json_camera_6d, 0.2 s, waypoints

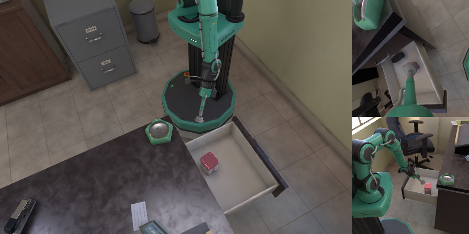R 111 16 1136, -15 89 43, -4 -44 90, 40. Camera 1670, -8 -53 -84
{"arm": {"position": [0.111, 0.016, 1.136], "rotation": [-0.988, -0.118, -0.101, -0.039, -0.444, 0.895], "gripper": 0.040}}

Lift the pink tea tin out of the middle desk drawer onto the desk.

{"arm": {"position": [0.130, 0.066, 1.143], "rotation": [-0.992, -0.090, -0.084, -0.032, -0.472, 0.881], "gripper": 0.040}}
